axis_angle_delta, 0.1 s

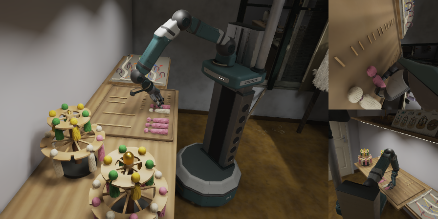R 460 -25 23, -29 58 -76, -75 -63 -20, 10, tips 15 30 124, 15 65 125, 7 43 67. Base. Camera 1049 901 658, -47 -72 -51, -85 52 6

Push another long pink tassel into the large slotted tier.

position: 0.2 0.1 1.3; rotation: 0.22 -0.92 0.33 0.7; gripper: 0.0; thumb: 0.1 1.0 -0.2; index: 0.2 -1.0 -0.2; middle: 0.0 0.0 -0.1
